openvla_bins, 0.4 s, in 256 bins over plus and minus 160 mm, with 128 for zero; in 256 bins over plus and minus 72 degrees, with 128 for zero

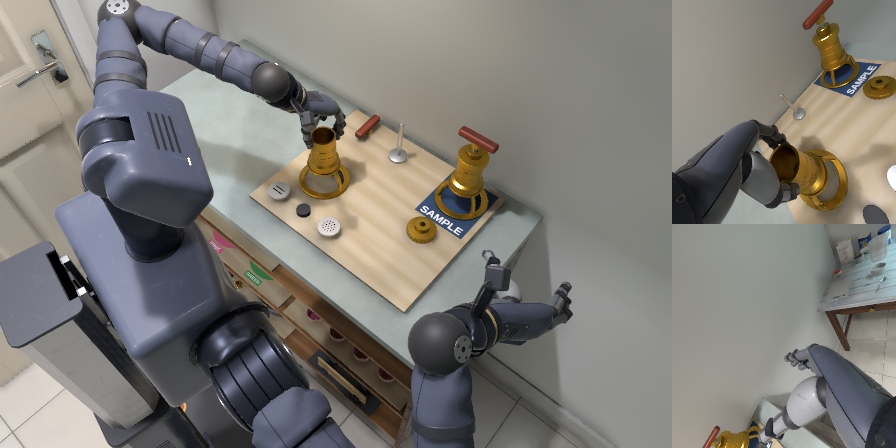R 273 72 783, 27 -52 81, 91 42 -3, 96, tips 15 -12 123, 21 106 124, 4 106 125, -13 107 122, -28 104 102. L -29 -192 1221, 0 58 81, -83 45 -32, 50, tips 13 -14 124, 24 -78 125, 6 -79 125, -10 -41 57, -21 -40 52. Base. Camera 1030, 0 -59 -81

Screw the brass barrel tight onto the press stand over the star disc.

128 128 128 128 128 128 255 128 128 128 128 128 128 128 128 128 128 128 128 128 128 128 128 128 128 129 162 176 92 128 127 127 128 128 128 128 128 128 128 128 128 128 128 128 128 128 128
